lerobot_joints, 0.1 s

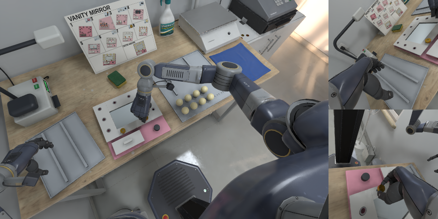R joints 11 67 -81 64 103 -85 -86, 431 34 948, 0 0 -100, -71 71 0, 9, tips 15 30 124, 15 63 125, 7 45 62, -10 43 56, -22 41 51. L joints 91 54 -61 101 72 -86 -25, 416 422 1042, 0 0 -100, -94 33 0, 74, tips 15 -2 125, 21 -91 126, 4 -91 125, -13 -92 122, -28 -94 108. Torso joints 656. Base. Camera 153 118 1611, 37 -24 -90, -49 -87 3
{"right_j1.pos": 11.3, "right_j2.pos": 67.3, "right_j3.pos": -80.6, "right_j4.pos": 64.3, "right_j5.pos": 102.5, "right_j6.pos": -84.6, "right_j7.pos": -85.9, "right_grip.pos": 10, "right_thumb_x.pos": 15.2, "right_thumb_y.pos": 30.0, "right_thumb_z.pos": 123.9, "right_index_x.pos": 15.1, "right_index_y.pos": 63.4, "right_index_z.pos": 125.5, "right_middle_x.pos": 6.8, "right_middle_y.pos": 45.1, "right_middle_z.pos": 62.3, "right_ring_x.pos": -10.0, "right_ring_y.pos": 42.7, "right_ring_z.pos": 56.1, "right_little_x.pos": -21.7, "right_little_y.pos": 41.1, "right_little_z.pos": 50.9, "left_j1.pos": 91.2, "left_j2.pos": 53.7, "left_j3.pos": -60.8, "left_j4.pos": 101.0, "left_j5.pos": 71.5, "left_j6.pos": -86.5, "left_j7.pos": -25.1, "left_grip.pos": 78, "left_thumb_x.pos": 15.2, "left_thumb_y.pos": -2.0, "left_thumb_z.pos": 124.6, "left_index_x.pos": 21.2, "left_index_y.pos": -91.4, "left_index_z.pos": 125.6, "left_middle_x.pos": 4.1, "left_middle_y.pos": -91.4, "left_middle_z.pos": 125.3, "left_ring_x.pos": -12.8, "left_ring_y.pos": -91.6, "left_ring_z.pos": 121.6, "left_little_x.pos": -27.8, "left_little_y.pos": -93.7, "left_little_z.pos": 107.6, "t1.pos": 656.0, "forward.pos": 0.0, "left.pos": 0.0, "turn_left.pos": 0.0}

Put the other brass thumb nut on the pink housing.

{"right_j1.pos": 11.1, "right_j2.pos": 67.2, "right_j3.pos": -80.8, "right_j4.pos": 64.3, "right_j5.pos": 102.2, "right_j6.pos": -84.3, "right_j7.pos": -85.8, "right_grip.pos": 0, "right_thumb_x.pos": 15.8, "right_thumb_y.pos": 39.8, "right_thumb_z.pos": 121.5, "right_index_x.pos": 17.1, "right_index_y.pos": 53.0, "right_index_z.pos": 122.6, "right_middle_x.pos": 6.8, "right_middle_y.pos": 45.2, "right_middle_z.pos": 62.3, "right_ring_x.pos": -10.1, "right_ring_y.pos": 42.9, "right_ring_z.pos": 56.0, "right_little_x.pos": -21.2, "right_little_y.pos": 40.6, "right_little_z.pos": 51.4, "left_j1.pos": 91.2, "left_j2.pos": 53.7, "left_j3.pos": -60.8, "left_j4.pos": 101.0, "left_j5.pos": 71.6, "left_j6.pos": -86.5, "left_j7.pos": -25.1, "left_grip.pos": 78, "left_thumb_x.pos": 15.1, "left_thumb_y.pos": -2.6, "left_thumb_z.pos": 124.5, "left_index_x.pos": 21.1, "left_index_y.pos": -90.7, "left_index_z.pos": 125.5, "left_middle_x.pos": 4.2, "left_middle_y.pos": -90.8, "left_middle_z.pos": 125.2, "left_ring_x.pos": -12.7, "left_ring_y.pos": -91.6, "left_ring_z.pos": 121.6, "left_little_x.pos": -27.8, "left_little_y.pos": -93.8, "left_little_z.pos": 107.7, "t1.pos": 656.1, "forward.pos": 0.0, "left.pos": 0.0, "turn_left.pos": 0.0}
